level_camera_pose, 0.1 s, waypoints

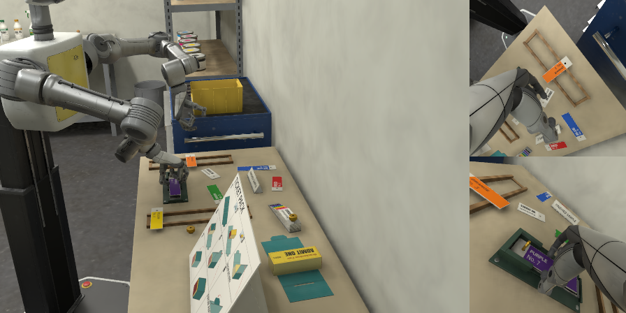R -247 836 1657, 2 100 -3, 99 -2 14, 19, tips 16 26 122, 18 75 124, 7 49 68, -12 47 61. L -153 665 1859, 80 60 -1, 60 -78 17, 28, tips 15 -20 122, 16 -81 124, 7 -47 80, -11 -43 71. Base. Camera 856, -1 40 92, 100 2 0
R438709664502600497599498514019t500500500i500500500m500500500r500500500 L462666715580560499560422517028t500500500i500500500m500500500r500500500 B500500500

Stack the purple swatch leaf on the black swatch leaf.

R438709664502600498599498514004t500503499i500497499 L462666715579561499560422517028r500499500 B500501500
